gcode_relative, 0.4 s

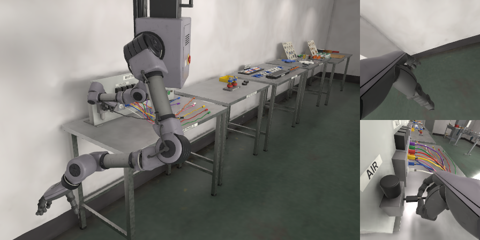R 483 -537 118, 31 -29 -90, -78 -63 -7, 0, tips 13 37 108, 21 53 111, 5 46 62, -12 43 56, -28 40 51. L 310 392 64, 0 0 -100, -100 0 0, 96, tips 15 12 123, 26 -105 124, 5 -106 125, -16 -106 122, -40 -102 103. Base. Camera -229 1215 764, 12 -93 -36, -99 -14 2

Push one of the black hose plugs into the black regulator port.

T1 G91 G1 X10.9 Y-3.0 Z0.9
